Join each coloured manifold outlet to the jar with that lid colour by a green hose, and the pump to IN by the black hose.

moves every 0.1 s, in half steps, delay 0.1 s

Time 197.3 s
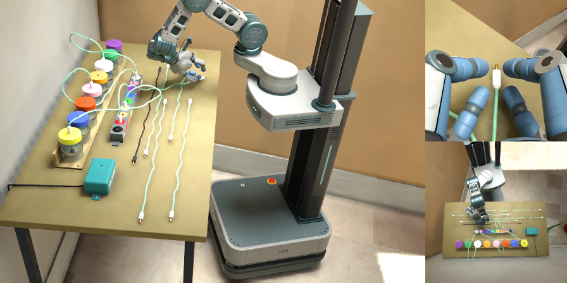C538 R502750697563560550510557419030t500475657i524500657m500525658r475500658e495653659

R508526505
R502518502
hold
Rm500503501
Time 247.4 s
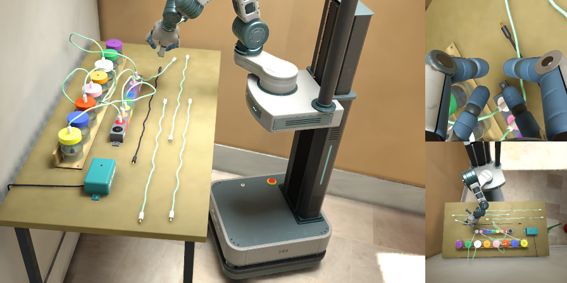C538 R463722693481582554502556417030t500475657i525500657m500525657r475500658e531626665

R513544587529488441500
R511548589527490442500
R509558590524492442500e385584497
R507568588522494444500
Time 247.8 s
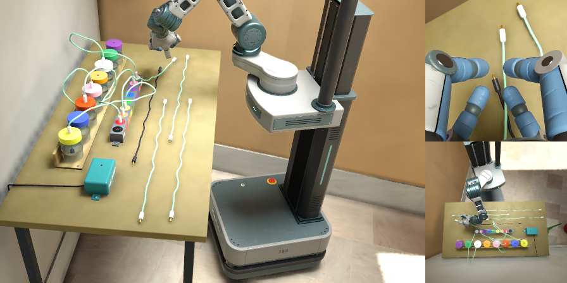C538 R466731711510572569534562430030t500475657i525500657m500525657r475500658e510635661

R507568570517496457500
R508556546510496473500
R504532522505498488500
hold
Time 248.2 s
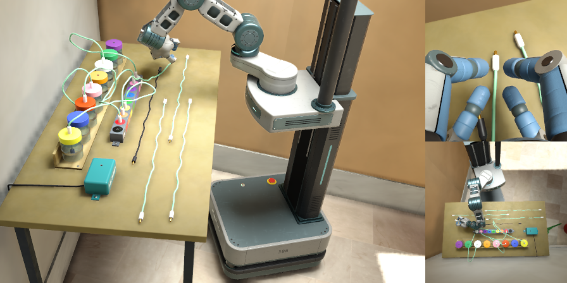C538 R469743724527561575552556436030t500475657i525500657m500525657r475500658e491653662

hold
R500500498
hold
R505506512
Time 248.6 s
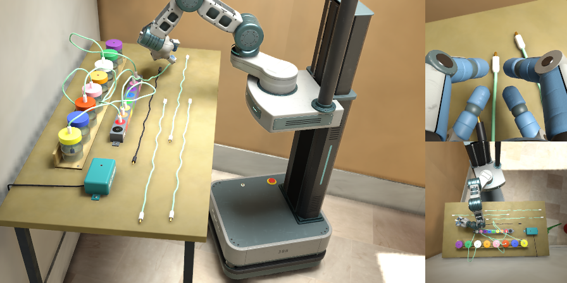C538 R469744724527560575553556436030t500475657i525500657m500525657r475500658e490655663

R510516531
R516530549500498500500
R519540557
R516540547
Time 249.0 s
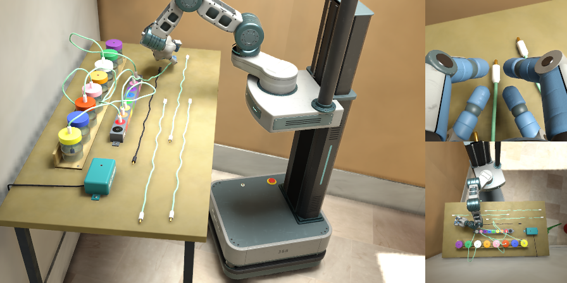C538 R471748732526560576553556437030t500475657i525500657m500525657r475500658e489656666

R510538531500500502500
R503530514
R500522504
R500512502
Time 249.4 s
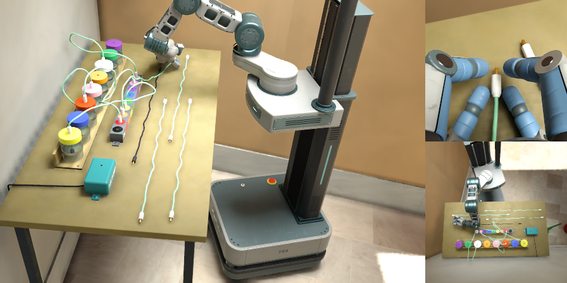C538 R473755737526560576553557437030t500475657i525500657m500524657r476500657e488661671

R500510500
Rm500503502r497500501
hold
Rm500505503r495500502
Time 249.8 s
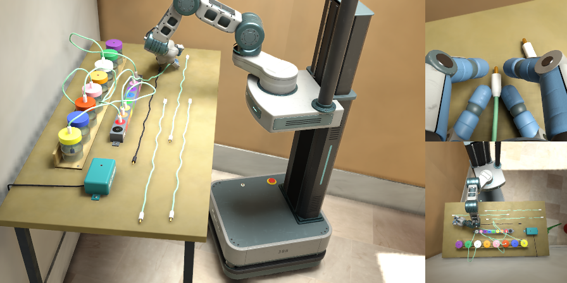C538 R473756737526560576553557437027t500475657i525500657m500521656r479500656e487662671

Rm500506503r494500502
Rt500511500i489500500m500493502r507500502
R500510502t500502499i496500498m500499500r501500500
R500512502t500502498i493500496m500496497r505500497
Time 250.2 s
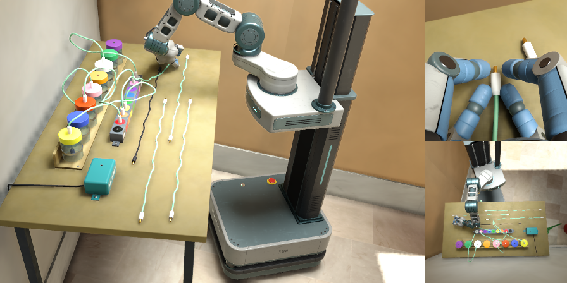C538 R473756737526560576553557437019t500481657i520500658m500518657r481500657e487662671

Rt500500498i496500496m500496496r504500496
R500506502
R500500500
R500490500
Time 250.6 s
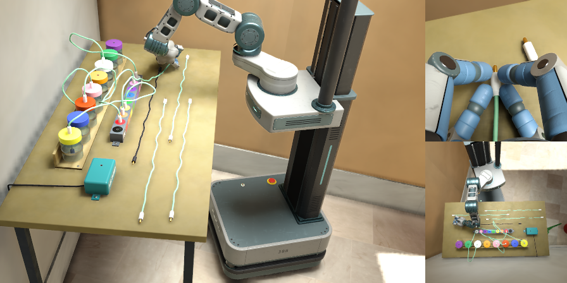C538 R473756737526560576553557437018t500481655i516500654m500518655r482500655e487662672

R502474500
R500454496
R493436491
R491442489
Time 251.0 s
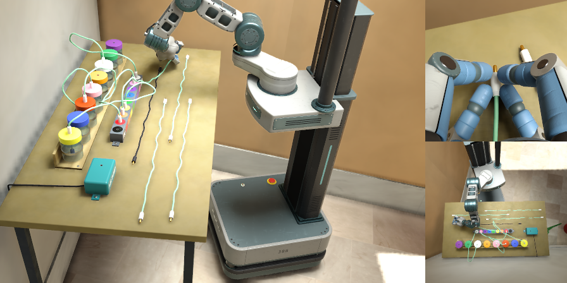C538 R473750737526560576553557437018t500481655i515500653m500518655r481500655e489658671

R495468492
hold
hold
hold
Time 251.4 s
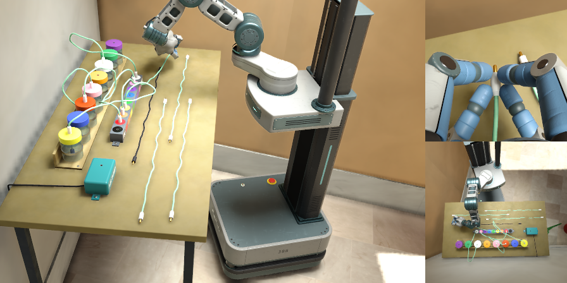C538 R472744736526560576553557437018t500481655i515500653m500518655r481500655e491654670

hold
hold
R500500500500498500500
hold
hold
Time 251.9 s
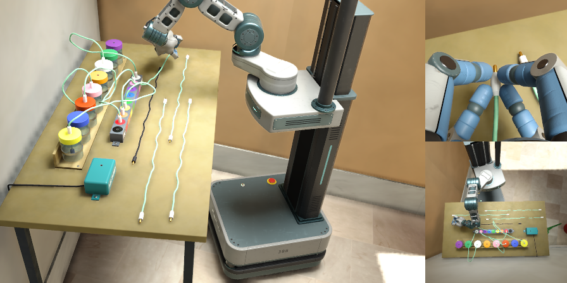C538 R472744736525560576553557437018t500481655i515500653m500518655r481500655e491654670

hold
hold
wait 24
R497488482
R493472462498500504500e515482481
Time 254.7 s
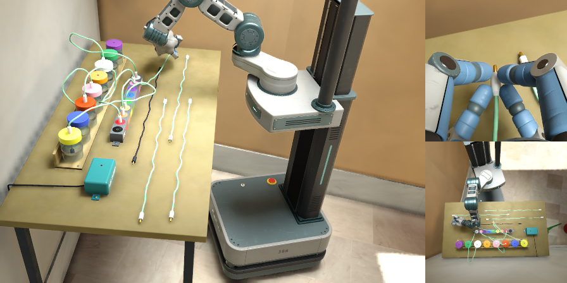C538 R472744736525560576553557437018t500481655i515500653m500518655r481500655e491654670

R485448437495502518500e542450473
R482430425489504533500e571426478
R473416416484506545500
R469410414478508554500
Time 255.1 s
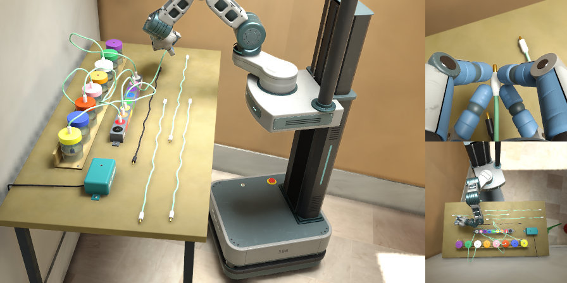C538 R468732722516567573543562434018t500481655i515500653m500518655r481500655e499644665

R465410416474510558500
R464412423473512558500t500501499i498500500m500497499r503500499
R458416427471514559500t500501500
R454420429468516557500t500505503i503500504m500503504r497500504
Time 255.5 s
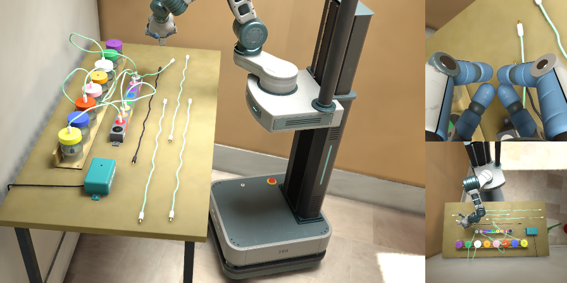C538 R460714705490579560512561421013t500482655i514500653m500514653r485500653e521629665

R450422430464516555500i503500504
R446424430462518553500t500502501i501500503m500502503r498500503
R442428430460520549500t500501500i497500501m500497501r502500501
R436432427458520547500t500501500i501500500m500499500r499500500
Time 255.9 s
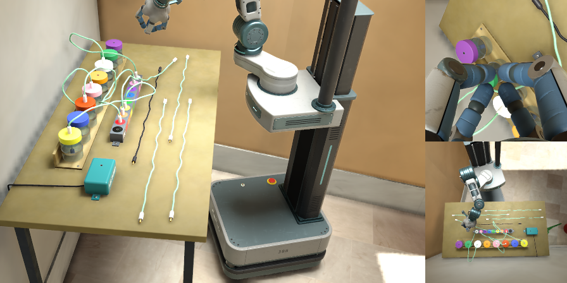C538 R448698690464583543481538410012t500486657i516500657m500517657r483500657e536624668

R428436421455522544500t500504499i496500498m500496498r504500498
R421444418453522540500t500501500i498500500m500498500r503500500
R413468415455522534500t500502499i496500499m500496499r504500499
R411496415454522528500t500504498i492500497m500492497r507500497e453512488
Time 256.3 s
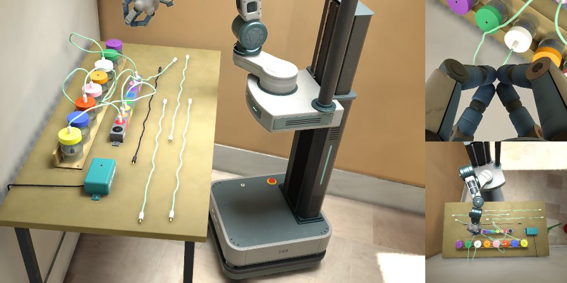C538 R433686673444579524460500408007t500488657i514500657m500513657r486500657e538624668

R414536423456522522500t500498501i500500501m500501501r500500501e441518489
R423572434459520517500
R435600445463516515500t500498501
R451616458467514511500
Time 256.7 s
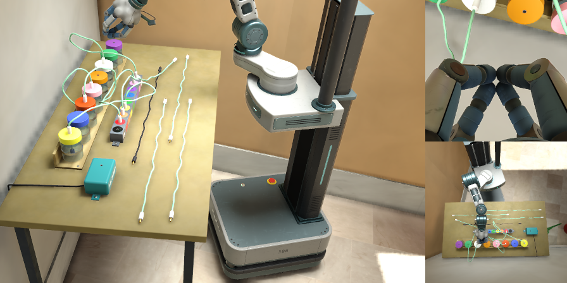C538 R415695658436576511449468421008t500487658i513500658m500513657r486500657e526627665

R470620476472512506500
R483614487480508504500
R494592496490504503500
R500564502
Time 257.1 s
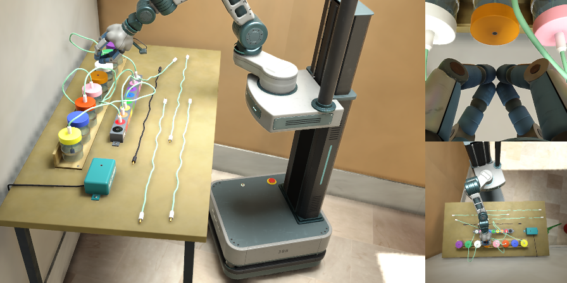C538 R409718652433574503445452432008t500486658i514500658m500514658r486500658e515633663

R502534502500500500500
hold
hold
hold
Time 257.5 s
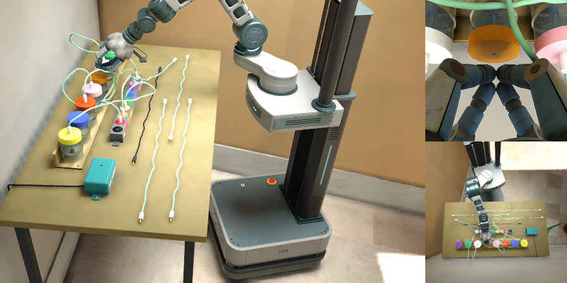C538 R409724652433574503444452432008t500486658i514500658m500514658r486500658e511635662

R518478505504498500500t500494500i506500500m500506500r495500500
R539452509510496499500t500489500i511500500m500511500r489500500
R570434517520490496500
R594436523532484493500
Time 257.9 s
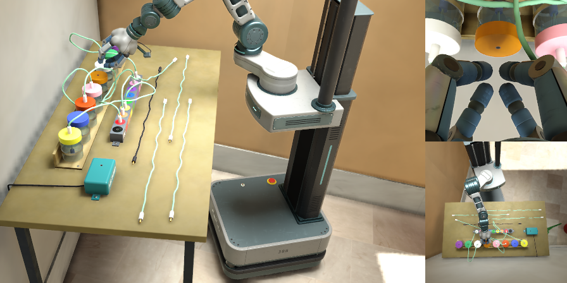C538 R414717654433574505446455429023t500479658i520500658m500521658r479500658e516632663

R611454533541480487500
R618472543547478482500
R615496553550476474500
R605512560552474468500
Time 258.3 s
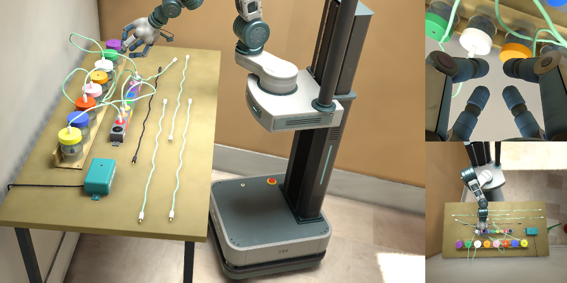C538 R437709661438577517455483412030t500476658i524500658m500524658r475500658e535625667

R590524567551476462500
R574528572549478456500
R558534576546478452500
R546538579544480450500
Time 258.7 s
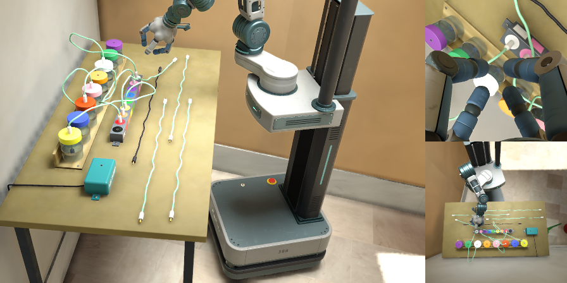C538 R455714675456583535472525407030t500476658i524500658m500525658r475500658e542623669

R534540580540482447500
R526540580536484445500e428524480
R521540583534484443500
R517542585531486441500
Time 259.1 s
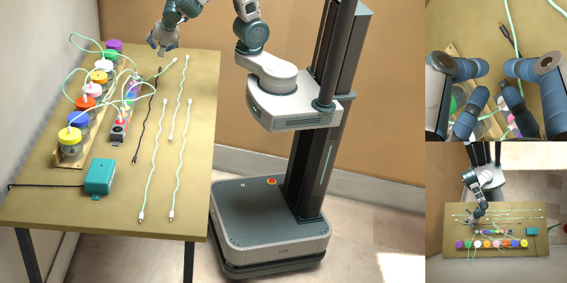C538 R463722692482583553500554416030t500476658i524500658m500525658r475500658e531626665

R511544583529488441500
R509548586527490440500
R511558589525492440500
R509568588522494444500
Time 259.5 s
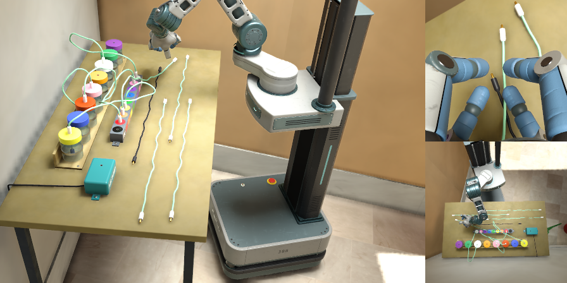C538 R467731711511572568533562429030t500476658i524500658m500525658r475500658e510636661

R507566568517496459500
R508556546510496473500
R506532522505498488500
hold
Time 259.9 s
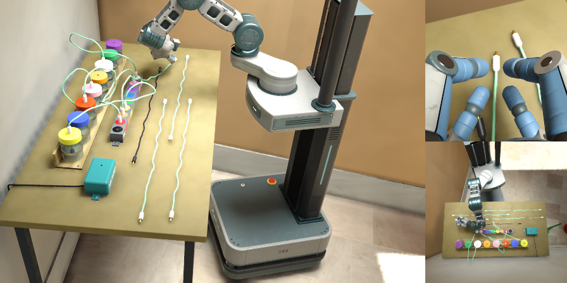C538 R469743724528561575551556435030t500476658i524500658m500525658r475500658e491653662

hold
hold
hold
R506512520
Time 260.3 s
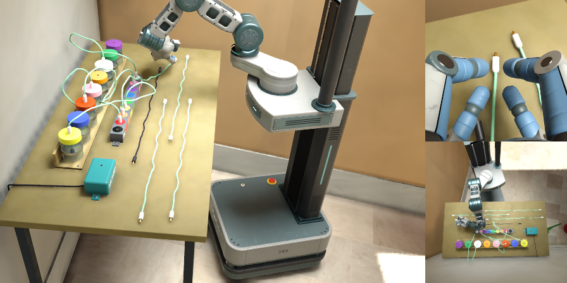C538 R469744724528560575551557435030t500476658i524500658m500525658r475500658e489655662

R513524541
R521536557
R519540557500498500500
R513540541
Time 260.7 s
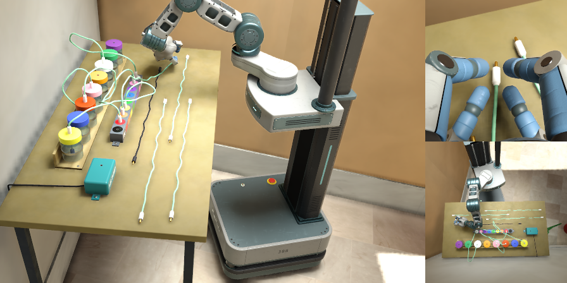C538 R472749732528560575551557436030t500476658i524500658m500525658r475500658e489657667

R508536523
R503524508
R502514502e500512504
R500508500e506508504
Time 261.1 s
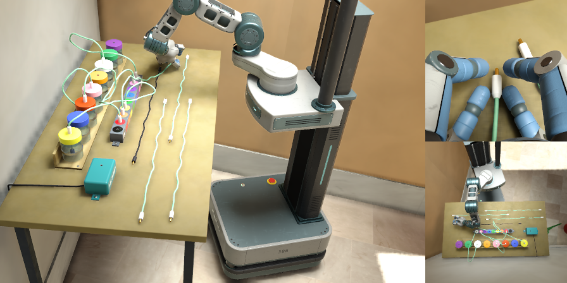C538 R474755737527560575552557436029t500476658i524500658m500524657r476500657e487661671

hold
Rm500503501
hold
Rm500504502r496500502
R500506500t500511500i489500500m500492502r508500502
